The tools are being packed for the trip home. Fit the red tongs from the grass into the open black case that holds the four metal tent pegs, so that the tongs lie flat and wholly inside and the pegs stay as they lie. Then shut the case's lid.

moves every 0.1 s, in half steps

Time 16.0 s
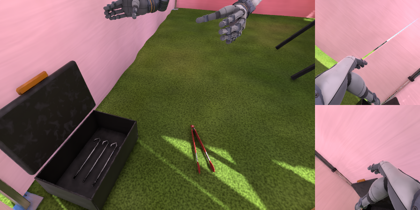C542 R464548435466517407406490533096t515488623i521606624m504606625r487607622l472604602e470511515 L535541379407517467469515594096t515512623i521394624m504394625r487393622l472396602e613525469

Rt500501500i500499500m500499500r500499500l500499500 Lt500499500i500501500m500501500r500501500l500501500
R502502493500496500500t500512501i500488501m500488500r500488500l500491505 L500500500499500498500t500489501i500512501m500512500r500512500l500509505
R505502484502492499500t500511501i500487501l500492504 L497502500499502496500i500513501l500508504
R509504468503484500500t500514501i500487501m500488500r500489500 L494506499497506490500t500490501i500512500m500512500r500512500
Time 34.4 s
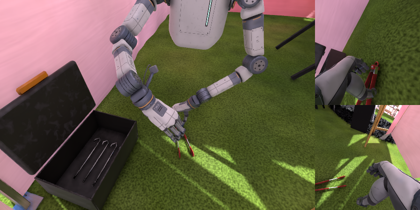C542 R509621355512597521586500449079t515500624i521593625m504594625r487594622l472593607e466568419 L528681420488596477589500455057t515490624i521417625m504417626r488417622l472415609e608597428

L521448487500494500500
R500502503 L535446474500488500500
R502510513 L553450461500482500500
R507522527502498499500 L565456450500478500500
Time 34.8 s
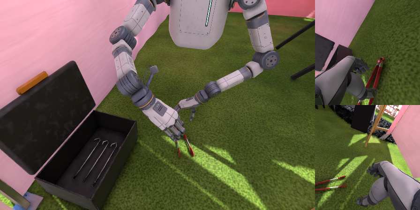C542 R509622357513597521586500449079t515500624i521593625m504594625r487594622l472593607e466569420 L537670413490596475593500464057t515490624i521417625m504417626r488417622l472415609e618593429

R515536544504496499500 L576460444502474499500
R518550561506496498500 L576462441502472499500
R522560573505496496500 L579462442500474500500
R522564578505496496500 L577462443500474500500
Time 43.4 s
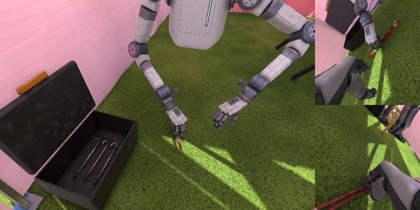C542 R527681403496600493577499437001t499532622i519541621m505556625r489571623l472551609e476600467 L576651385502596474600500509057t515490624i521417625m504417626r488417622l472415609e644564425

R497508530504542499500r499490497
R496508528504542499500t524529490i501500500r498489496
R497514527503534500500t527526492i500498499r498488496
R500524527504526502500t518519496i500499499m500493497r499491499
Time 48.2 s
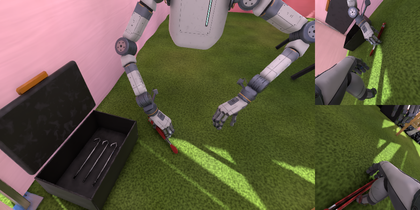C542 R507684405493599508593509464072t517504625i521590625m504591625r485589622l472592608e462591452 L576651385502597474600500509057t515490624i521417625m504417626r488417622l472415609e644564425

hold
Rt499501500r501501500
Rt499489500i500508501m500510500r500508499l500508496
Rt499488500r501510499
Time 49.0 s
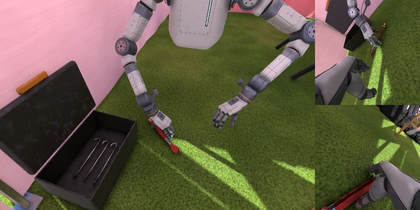C542 R507684405494599508593509463093t515493625i521600626m504601625r488605621l473597606e462591451 L576651385502597474600500509057t515490624i521417625m504417626r488417622l472415609e644564425

Rr500497501
hold
hold
R498496501t500501500
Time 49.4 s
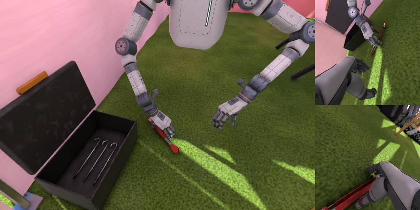C542 R507684405494599508593509463093t515493624i521600626m504601625r488601622l473597606e462591452 L576651385502597474600500509057t515490624i521417625m504417626r488417622l472415609e644564425

R497492500
R496488498
R495482496
R495476496
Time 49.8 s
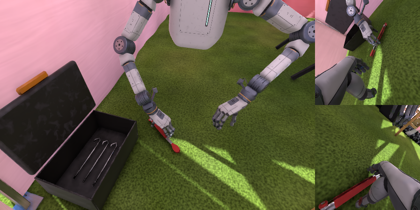C542 R506680404494599508593509463092t515494625i521600626m504601625r488601622l473597606e460590452 L576651385502597474600500509057t515490624i521417625m504417626r488417622l472415609e644564425

R498470497
R499474498
R500480500
R498490501
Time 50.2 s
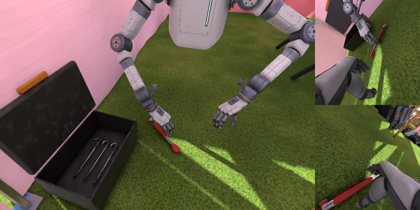C542 R506675404494599508592509463092t515494625i521601626m504601625r488601622l473597606e457588453 L576651385502597474600500509057t515490624i521417625m504417626r488417622l472415609e644564425

R500496500
hold
hold
R502500499499494498500t500511500i500489500m500488500r500489500l499488503
R502500499498488497500l499488503
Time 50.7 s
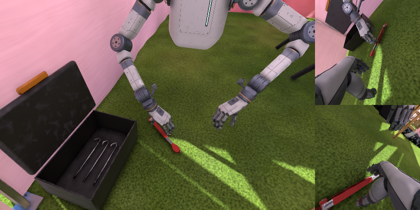C542 R506675404494600507594508466080t515499625i521594626m504595625r488595622l473590609e457587453 L576651385502597474600500509057t515490624i521417625m504417626r488417622l472415609e644564425

R502500496495480496500t500510500i500491499m500488500r500489500l500487502
R504500495493472498500t500509499i500492499m500488500r500489500l500493499
R504500495490468497500t500510500i500490500m500488500r500489500
R503502498492468496500t500511500i500488500m500488500r500489500l499493499
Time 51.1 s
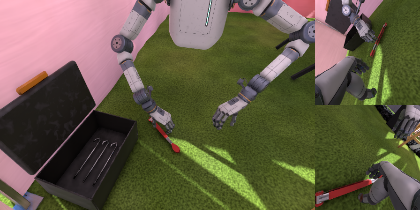C542 R506675403496600500599504486054t515511624i521582626m504579625r488581622l473579609e458588451 L576651385502597474600500509057t515490624i521417625m504417626r488417622l472415609e644564425

R503502498492468496500t500511500i500488500m500488500r500488500l499496500
R504500495492468496500t500510500i500489500m500495500r500493500l500495500
R504500495492466496500t500508500i500495500m500495500r500494500l500497500
R504502495492466496500t500503500i501496500r500497500
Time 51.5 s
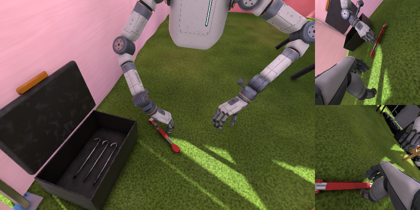C542 R507676402499600494599501510033t515523625i521571626m504571625r488572622l473573609e461588447 L576651385502597474600500509057t515490624i521417625m504417626r488417622l472415609e644564425

R502502496490466497500m500499500
R502502496490468497500t500504499i500496499m500498499
R502502496492468496500t500501500i500499500m500499500
R504500495492468496500t500501500
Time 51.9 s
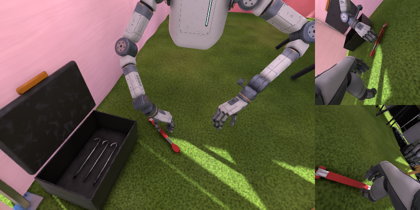C542 R508676400505599488594500534029t515525624i521568625m504569625r488570622l472572609e464589444 L576651385502597474600500509057t515490624i521417625m504417626r488417622l472415609e644564425

R504502495492468496500i500501500
R502506496492470496500i500501500
R500512497493478498500
R500520497496484498500
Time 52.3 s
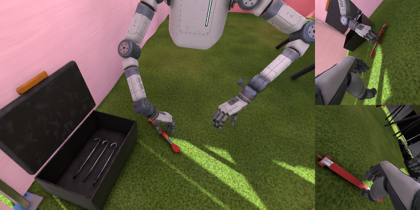C542 R509678400510598484586500552030t515524624i521569625m504569625r488570622l472572609e468589440 L576651385502597474600500509057t515490624i521417625m504417626r488417622l472415609e644564425

R502528499
R500532500
R501526502
R501516502
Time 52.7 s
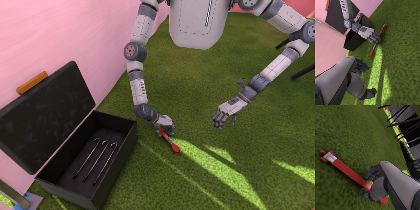C542 R509683399511598484584499553030t515524624i521569625m504569625r488570622l472572609e474591437 L576651385502597474600500509057t515490624i521417625m504417626r488417622l472415609e644564425

R500508500
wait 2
R500500500
hold
R497502500
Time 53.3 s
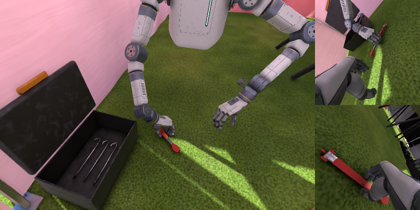C542 R509684399511598484585500553030t515524624i521569625m504569625r488570622l472572609e476591437 L576651385502597474600500509057t515490624i521417625m504417626r488417622l472415609e644564425

R492502496
R488500491
R487498489
R488494491
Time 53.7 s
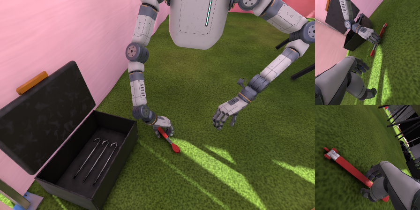C542 R507684398511598484585499553030t515524624i521570625m504569625r488570622l472572609e477590435 L576651385502597474600500509057t515490624i521417625m504417626r488417622l472415609e644564425

R486492491
R484492489
R484492489
R487494492m500499499
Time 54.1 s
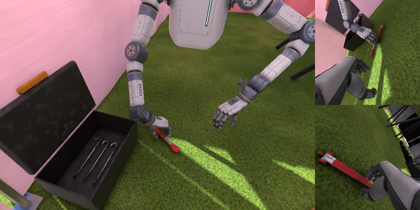C542 R504683396511598484585499553031t515524624i521570625m504570626r488570622l472572609e476589434 L576651385502597474600500509057t515490624i521417625m504417626r488417622l472415609e644564425

R487498492
R491500494
hold
hold
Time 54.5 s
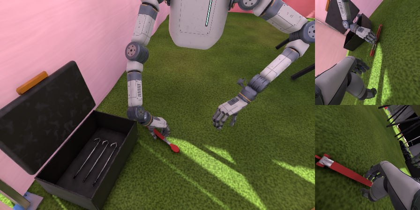C542 R502682395511598484585499553031t515524624i521570625m504570625r488570622l472572609e477588432 L576651385502597474600500509057t515490624i521417625m504417626r488417622l472415609e644564425

R505502504
R509504508t500505500i500495500m500499500r500494500l500495500
R514508512m500501500
R516510511t500505500i500495500m500501500r500494500l500495500
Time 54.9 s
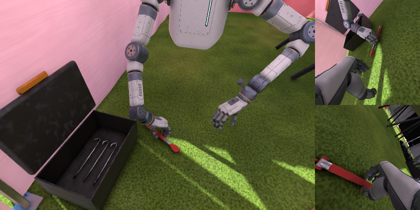C542 R504683397510598484585500553025t515528624i521565625m504570625r488565622l472568609e476589434 L576651385502597474600500509057t515490624i521417625m504417626r488417622l472415609e644564425

R512512506t500504500i500495500r500494500l500495500
R505516504t500499500i500495500r500494500l500495500
R501512502i500495500r500500499l500495500
Ri500495500l500495500
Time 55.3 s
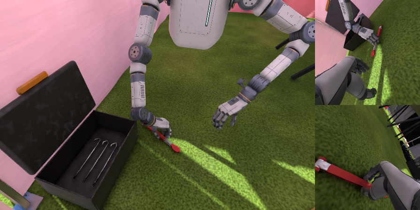C542 R505686397511598484585499553023t515528625i521560626m504570625r488563622l472562609e480590433 L576651385502597474600500509057t515490624i521417625m504417626r488417622l472415609e644564425

R498502501i500495500r500501499l500495500
Ri500494500l500495500
Ri500494500r500501500l500495500
Rt500501500
